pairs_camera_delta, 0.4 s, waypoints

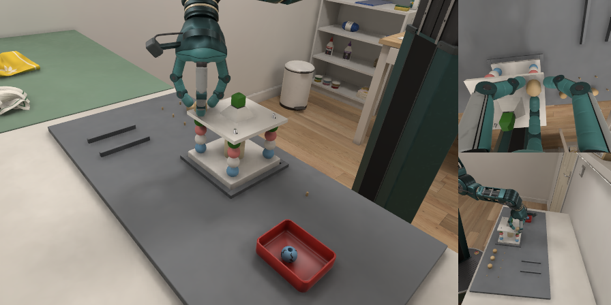R -57 -99 637, -6 82 56, -9 -57 82, 35, tips 0 -26 152, 22 13 152, -22 13 152. Base. Camera 429, 5 -83 -56

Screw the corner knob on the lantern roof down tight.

rotation rx=+2.4 ry=-42.2 rz=-29.2 grip=-8 thumb thumb_x=+0 thumb_y=+4 thumb_z=+0 index index_x=-3 index_y=-2 index_z=+0 middle middle_x=+3 middle_y=-2 middle_z=+0 | base forward=+0 left=+0 turn_left=+0.0
